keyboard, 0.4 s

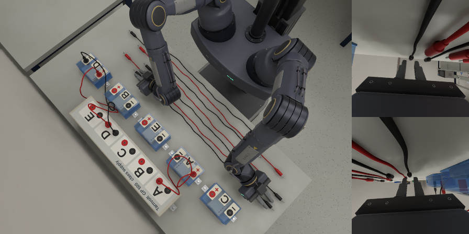R -157 1103 531, -60 50 63, -72 0 -69, 17. L 348 1103 -3, 60 50 -62, 72 0 70, 21. Base. Camera 1131, 0 96 29, 100 0 0

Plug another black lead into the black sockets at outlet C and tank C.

R> a5 f13 w4 L> d3 f13 s3
